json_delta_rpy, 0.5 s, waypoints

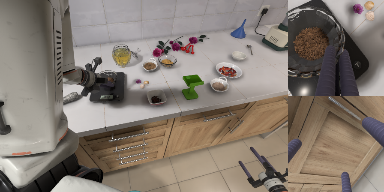R 645 -305 633, 80 53 -29, 50 -85 -17, 116. L 467 457 920, 67 -11 -73, 15 -95 28, 10. Camera 121 41 1410, 57 35 -74, 53 -85 0

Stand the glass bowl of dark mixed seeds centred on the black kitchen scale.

{"right": {"position": {"x": -0.1, "y": -0.2, "z": 0.4}, "rotation": {"roll": 0.0, "pitch": -0.1, "yaw": 0.0}}, "left": {"position": {"x": -0.8, "y": 0.8, "z": -11.0}, "rotation": {"roll": 0.2, "pitch": 0.0, "yaw": 0.0}, "grip": 0.00}}
